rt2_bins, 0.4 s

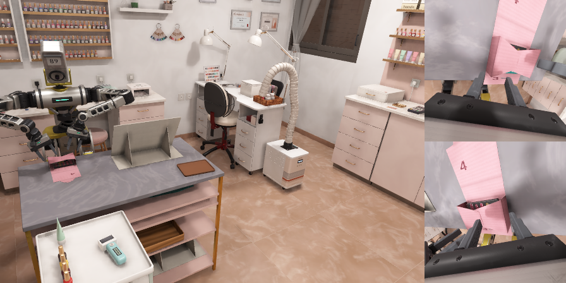R 408 -127 78, -1 36 -93, 4 -93 -36, 61. L 351 5 75, 11 -38 -92, 3 -92 38, 44. Base. Camera 2180 -104 898, -78 47 -41, 49 87 6

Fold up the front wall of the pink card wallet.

0 155 156 129 77 126 128 10 94 112 117 176 103 132 142 128 128 128
